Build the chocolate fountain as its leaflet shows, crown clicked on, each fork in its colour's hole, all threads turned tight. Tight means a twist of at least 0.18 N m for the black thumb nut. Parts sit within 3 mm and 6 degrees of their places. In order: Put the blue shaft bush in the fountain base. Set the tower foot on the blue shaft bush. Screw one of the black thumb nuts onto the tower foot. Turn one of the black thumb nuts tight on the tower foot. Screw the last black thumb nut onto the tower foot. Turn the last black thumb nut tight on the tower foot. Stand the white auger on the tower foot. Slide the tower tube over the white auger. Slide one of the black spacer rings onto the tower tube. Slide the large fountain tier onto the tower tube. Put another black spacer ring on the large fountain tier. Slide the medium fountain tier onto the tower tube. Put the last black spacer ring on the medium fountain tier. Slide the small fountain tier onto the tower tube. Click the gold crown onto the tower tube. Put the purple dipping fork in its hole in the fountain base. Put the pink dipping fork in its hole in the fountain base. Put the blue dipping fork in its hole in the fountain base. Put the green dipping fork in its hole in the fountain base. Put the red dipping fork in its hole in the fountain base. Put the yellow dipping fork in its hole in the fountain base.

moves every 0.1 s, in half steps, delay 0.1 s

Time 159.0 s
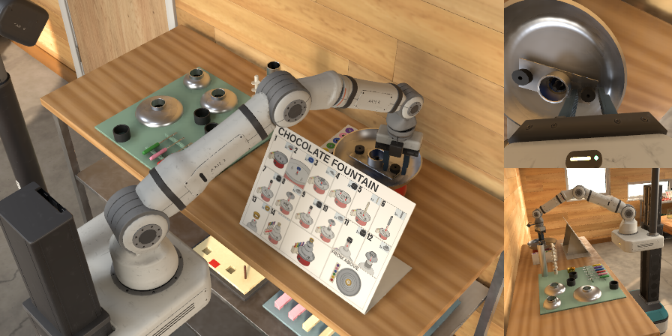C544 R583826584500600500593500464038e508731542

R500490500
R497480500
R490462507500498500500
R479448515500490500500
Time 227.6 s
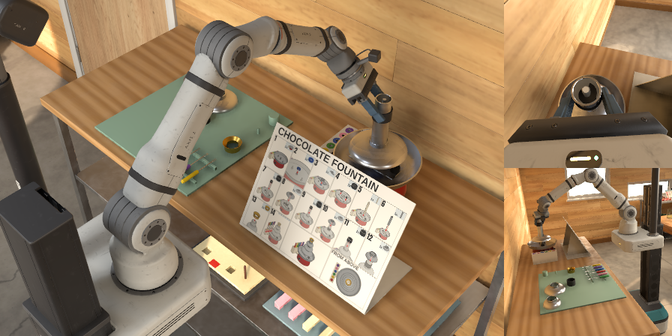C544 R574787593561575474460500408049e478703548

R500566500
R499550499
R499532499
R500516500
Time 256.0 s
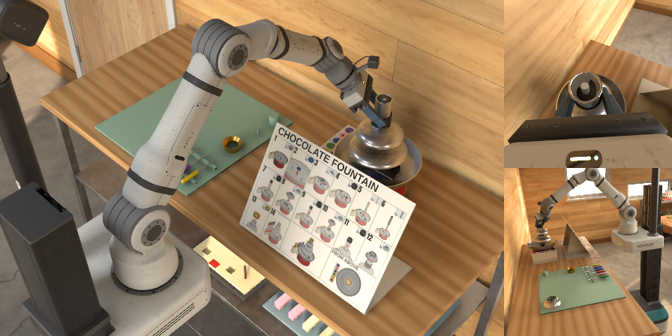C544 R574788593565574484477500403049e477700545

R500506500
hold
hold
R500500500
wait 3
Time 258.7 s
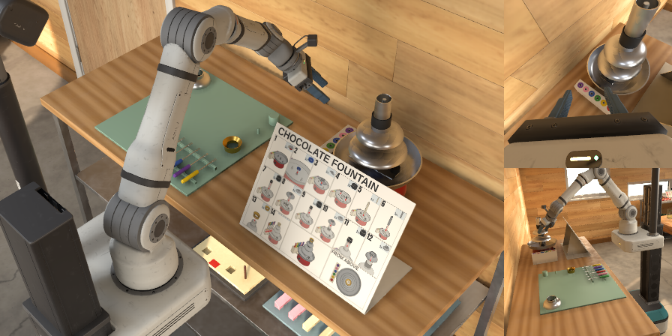C544 R539789622567574500499500400061e460697554

R411534597500460500500
R409534599500460500500
R409534599500458500500
R411534597501458501500
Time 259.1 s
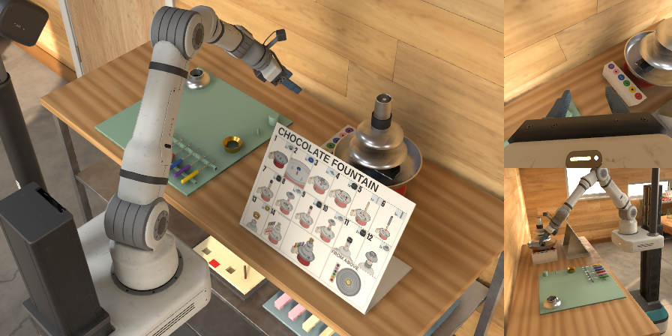C544 R516798646564574522533499406066e453700561

R411534597501460501500
R409534599500460500500
R409534599500458500500
R408534597501458501500
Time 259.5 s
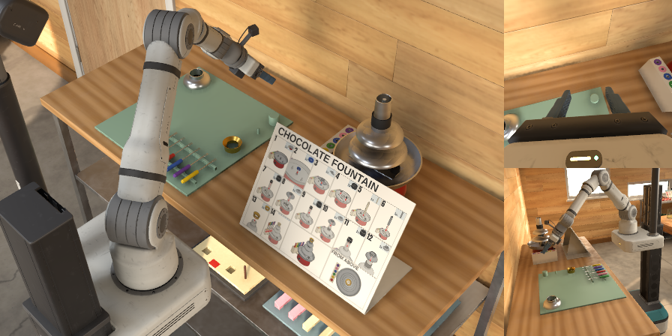C544 R496805668554574540560499420066e447706570

R409532596501460501500
R406534596500460500500
R406534596500462500500
R409534596503464500500
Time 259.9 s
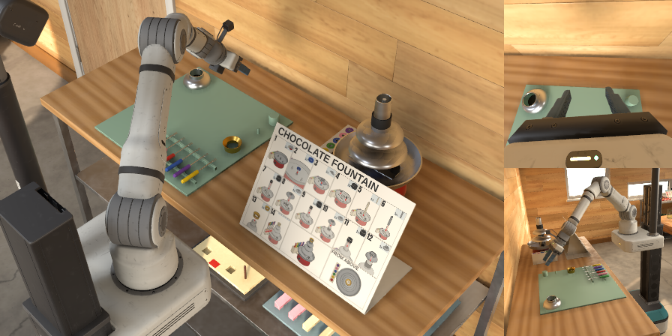C544 R476813689539575554581499442066e442716579

R411536594503472500500
R412538593501482501500
R416542589500490500500
R423544582
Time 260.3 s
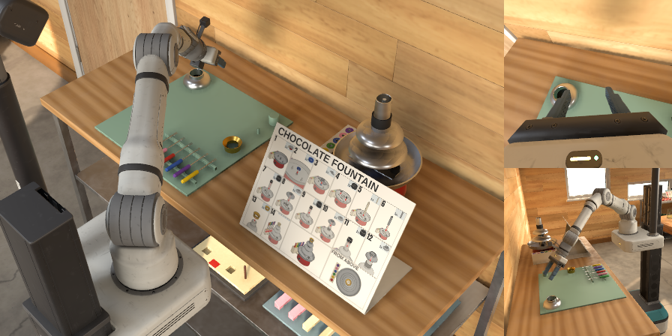C544 R458820706529574560590500457066e435732589

R438544568
R455540551
R474530528
R489518511
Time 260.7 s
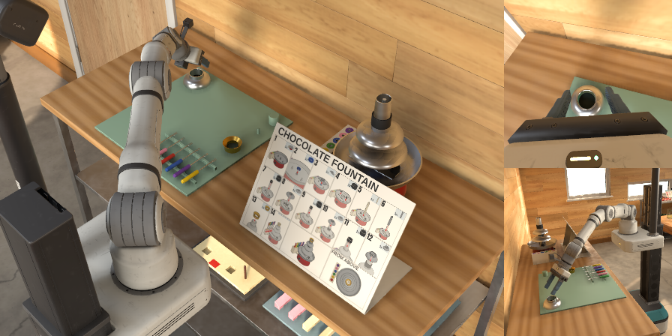C544 R443831722528575560591499458066e428757597

R499506504
hold
hold
hold
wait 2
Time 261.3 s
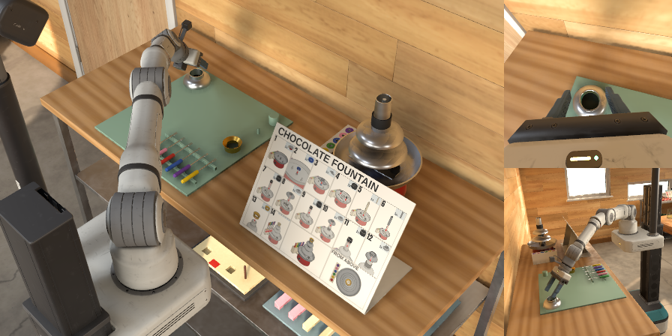C544 R442833723528574561591500458066e427762598

R500502497
R501508496
R501518496
R503526497
R501530499
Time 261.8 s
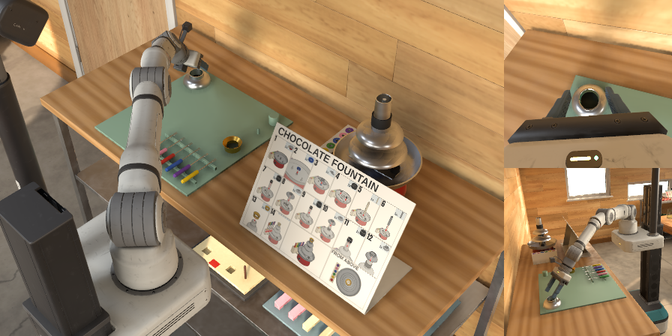C544 R442835722528574561591500458066e427762598

R501528499
R499520499
R500508500
R500502500
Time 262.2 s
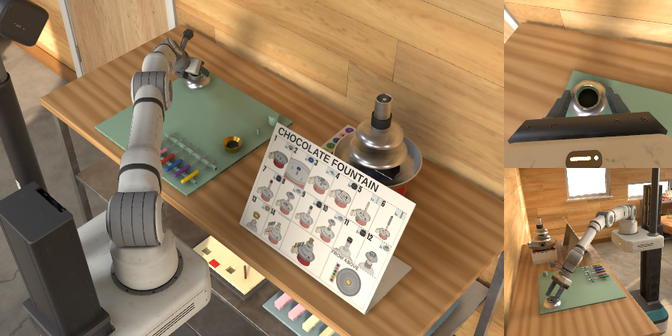C544 R443840722528574561591500458066e427766599

hold
hold
R500500500501498501477
hold
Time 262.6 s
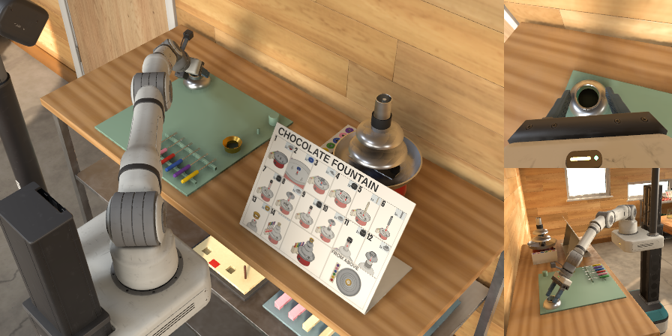C544 R443841722528574561591500458066e427766599

R500498500500500500500
hold
hold
hold
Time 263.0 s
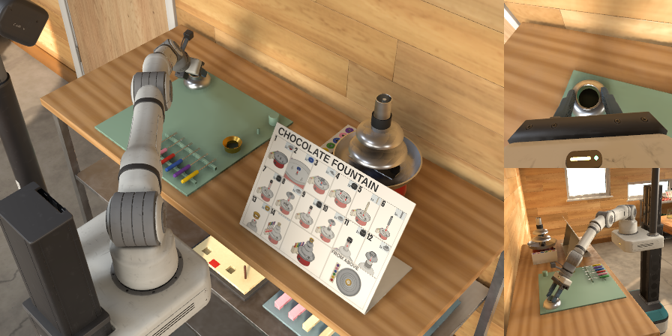C544 R443841722528574561591500459049e427766599

hold
R501500499500500500491
hold
hold
R500500500
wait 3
R500492500
R501482499
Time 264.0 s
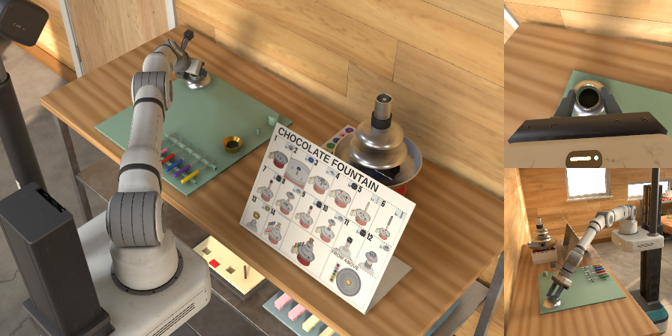C544 R443841722528574561591500459049e427766599

R506464494
R514450483
R531436466500502500500
R550430451500506500500
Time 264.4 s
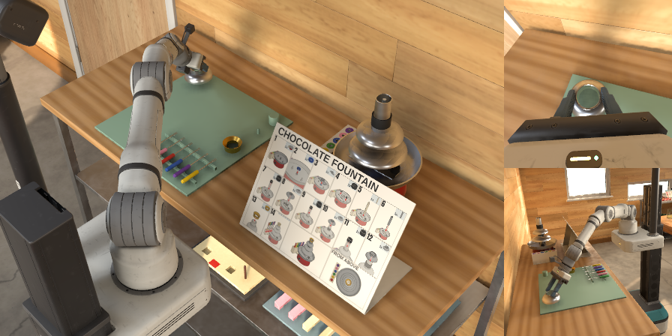C544 R445833720528574561591500459049e428757598

R568432432501514499500
R581438420501522499500
R587440414503530497500
R591440413504538496500
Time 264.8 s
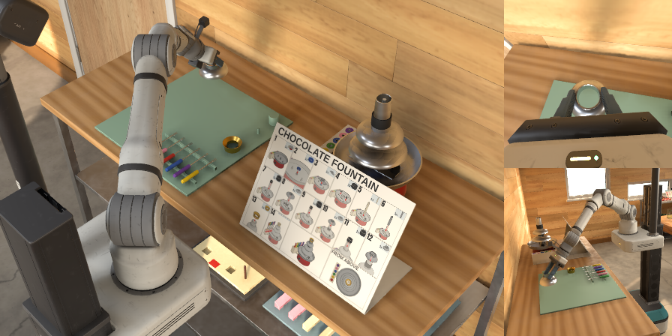C544 R461818705536573558585500448049e434733590

R589444411504544496500
R591444410506546494500
R592444408506544494500
R592444408504544493500
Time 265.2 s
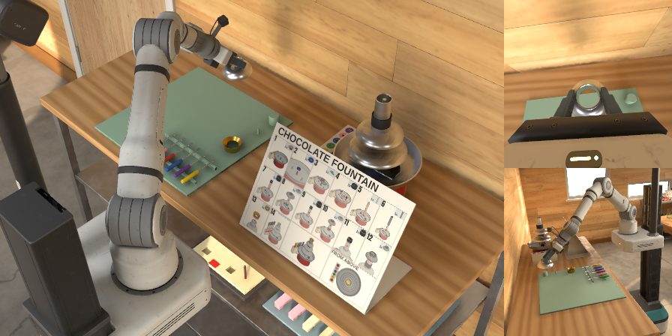C544 R481806685555569547565500424049e438717580

R592444408503546494500
R592444408501546493500
R591446407501546493500
R589444406503546492500
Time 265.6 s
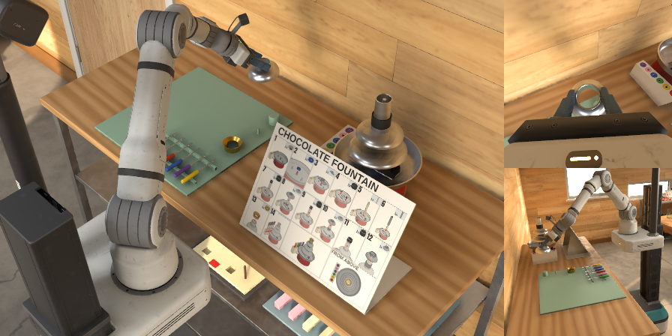C544 R501794665571565528537500407049e443708572

R589444406501546493500
R588444407500546492500
R587446405500546492500
R587446405500544492500
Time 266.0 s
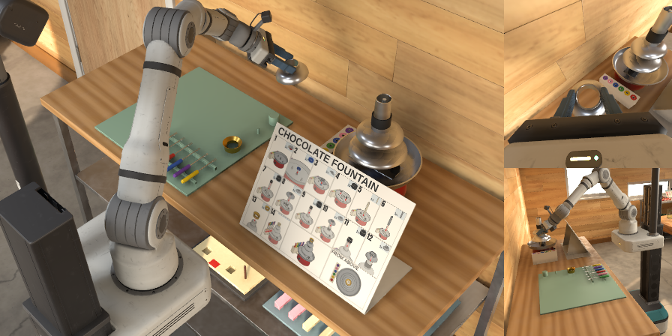C544 R520782645579561503504500400049e448702565

R588446404499544493500
R587446403499544493500
R587450405497538494500
R585454407497530494500
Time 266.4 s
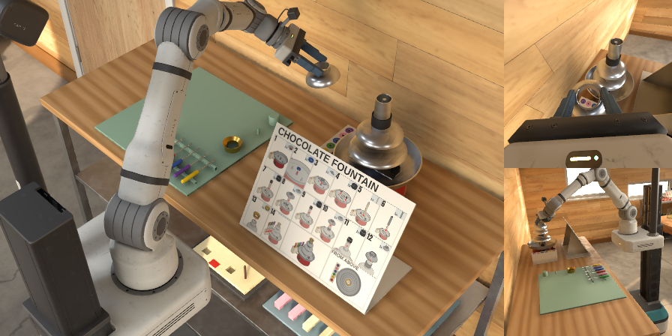C544 R539770624579557477472500404049e456700560

R588460407499518496500
R589468411499510499500
R585482418
R577498430
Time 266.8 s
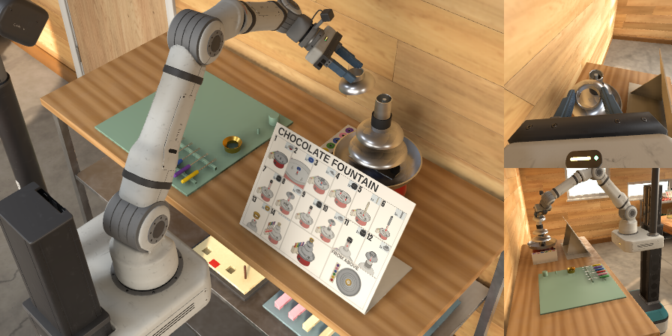C544 R559763604577555467460500408049e464698553

R558508448
R540510466
R520510483
R507506493
